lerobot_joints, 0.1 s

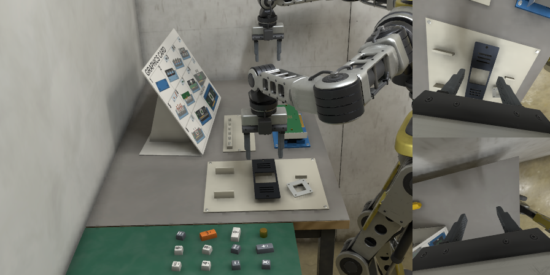R joints 94 32 -98 67 -85 85 -83, 560 -214 121, 0 0 -100, -88 -48 0, 67. L joints 65 89 -77 128 -98 81 -22, 307 357 75, 0 0 -100, -87 -49 0, 72. Torso joints 434. Base. Camera -186 1391 722, 48 -75 -46, -86 -51 -7
{"right_j1.pos": 93.6, "right_j2.pos": 31.9, "right_j3.pos": -98.3, "right_j4.pos": 67.4, "right_j5.pos": -84.7, "right_j6.pos": 85.1, "right_j7.pos": -83.4, "right_grip.pos": 61, "left_j1.pos": 65.1, "left_j2.pos": 89.2, "left_j3.pos": -77.0, "left_j4.pos": 127.5, "left_j5.pos": -97.8, "left_j6.pos": 80.6, "left_j7.pos": -22.1, "left_grip.pos": 65, "t1.pos": 434.2, "forward.pos": 0.0, "left.pos": 0.0, "turn_left.pos": 0.0}

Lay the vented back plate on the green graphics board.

{"right_j1.pos": 93.6, "right_j2.pos": 31.9, "right_j3.pos": -98.3, "right_j4.pos": 67.4, "right_j5.pos": -84.7, "right_j6.pos": 85.1, "right_j7.pos": -83.4, "right_grip.pos": 61, "left_j1.pos": 63.6, "left_j2.pos": 89.0, "left_j3.pos": -78.1, "left_j4.pos": 127.0, "left_j5.pos": -99.4, "left_j6.pos": 78.6, "left_j7.pos": -22.1, "left_grip.pos": 68, "t1.pos": 434.2, "forward.pos": -0.1, "left.pos": 0.0, "turn_left.pos": 0.0}
